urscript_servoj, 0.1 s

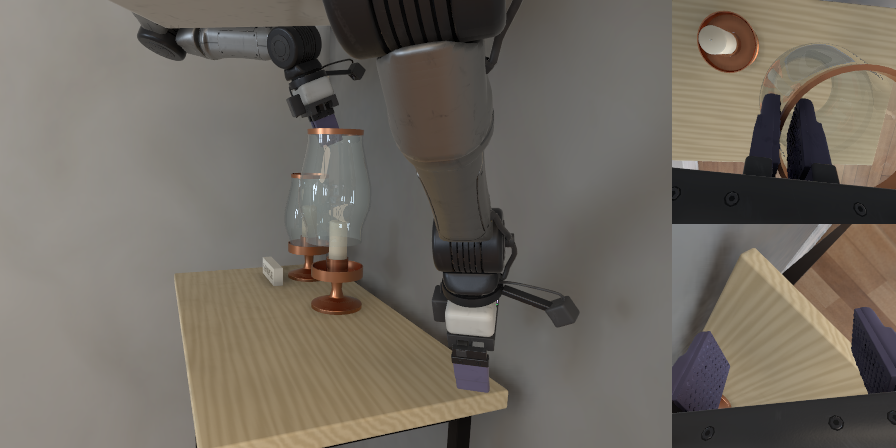R joints -62 -6 11 117 2 -31 92, 35 -301 92, 39 -16 -91, -89 18 -42, 94. L joints 79 16 -107 129 50 -68 -124, 309 -51 364, 16 -35 -92, -91 -41 0, 10. Torso joints 644. Base. Camera -573 -208 351, 97 16 -16, 16 -99 2
servoj([-1.0766, -0.0980, 0.1915, 2.0408, 0.0434, -0.5411, 1.6065]) # right
rq_move(0) # right
servoj([1.3722, 0.2798, -1.8684, 2.2590, 0.8652, -1.1904, -2.1667]) # left
rq_move(228) # left
set_torso([0.644])
set_base([0.000, 0.000, 0.0000])

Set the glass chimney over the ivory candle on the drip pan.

servoj([-1.0758, -0.0989, 0.1918, 2.0403, 0.0423, -0.5418, 1.6064]) # right
servoj([1.4163, 0.3401, -1.7713, 2.1988, 0.9632, -1.2389, -2.1074]) # left
rq_move(255) # left
set_base([0.000, 0.000, 0.0001])
